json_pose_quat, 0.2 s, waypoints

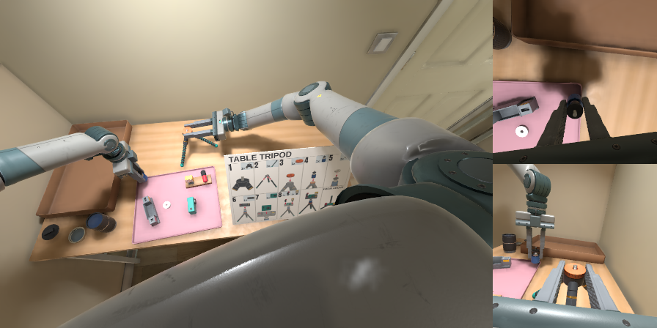R 713 -7 938, 30 94 -14, 95 -31 0, 41. L 628 242 858, 0 0 -100, 100 -4 0, 32. Base. Camera 118 -25 1611, 44 -20 -87, -40 -92 0
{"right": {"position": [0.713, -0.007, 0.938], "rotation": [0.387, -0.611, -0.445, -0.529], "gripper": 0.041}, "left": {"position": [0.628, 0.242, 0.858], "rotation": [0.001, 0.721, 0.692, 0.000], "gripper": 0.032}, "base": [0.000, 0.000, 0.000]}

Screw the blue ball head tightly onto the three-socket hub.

{"right": {"rotation": [0.387, -0.610, -0.444, -0.530], "gripper": 0.031}, "left": {"position": [0.642, 0.198, 0.903], "rotation": [0.001, 0.691, 0.723, -0.001], "gripper": 0.024}}
